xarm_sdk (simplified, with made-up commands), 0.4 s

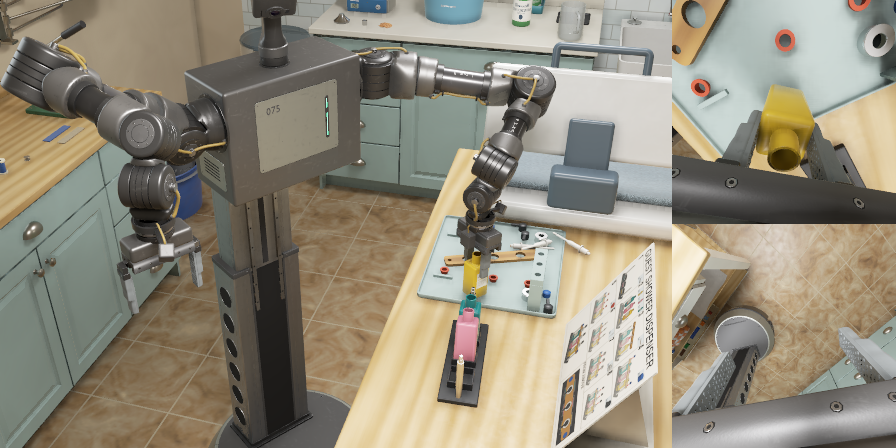R 418 -476 407, 0 0 -100, 0 -100 0, 110. L 392 326 87, 0 0 -100, 100 -8 0, 45. Base. Camera 1488 -884 1230, -69 50 -53, 60 80 -3
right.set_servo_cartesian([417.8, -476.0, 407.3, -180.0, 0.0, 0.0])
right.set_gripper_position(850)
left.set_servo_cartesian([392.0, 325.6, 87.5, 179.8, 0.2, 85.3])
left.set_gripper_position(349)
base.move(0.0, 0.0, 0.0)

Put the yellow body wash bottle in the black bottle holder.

right.set_servo_cartesian([417.6, -475.9, 407.5, -180.0, 0.0, 0.0])
left.set_servo_cartesian([417.9, 303.9, 152.8, 179.7, 0.3, 63.6])
left.set_gripper_position(264)
